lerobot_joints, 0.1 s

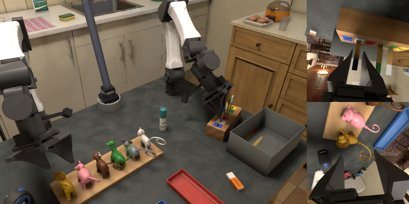R joints -10 -24 127 45 83 37, 324 -299 125, 53 3 -85, 59 71 39, 75. L joints 16 -17 138 16 115 25, 379 268 86, 71 24 -66, -33 95 0, 24. Camera 852 -360 637, -68 47 -56, 57 82 0
{"right_j1.pos": -9.7, "right_j2.pos": -24.1, "right_j3.pos": 127.2, "right_j4.pos": 45.4, "right_j5.pos": 83.4, "right_j6.pos": 36.9, "right_grip.pos": 100, "left_j1.pos": 15.8, "left_j2.pos": -17.4, "left_j3.pos": 137.8, "left_j4.pos": 16.3, "left_j5.pos": 115.4, "left_j6.pos": 24.7, "left_grip.pos": 33}

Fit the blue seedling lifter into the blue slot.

{"right_j1.pos": -9.7, "right_j2.pos": -24.1, "right_j3.pos": 127.2, "right_j4.pos": 45.4, "right_j5.pos": 83.4, "right_j6.pos": 36.9, "right_grip.pos": 100, "left_j1.pos": 15.3, "left_j2.pos": -16.6, "left_j3.pos": 138.0, "left_j4.pos": 15.1, "left_j5.pos": 115.0, "left_j6.pos": 24.3, "left_grip.pos": 33}
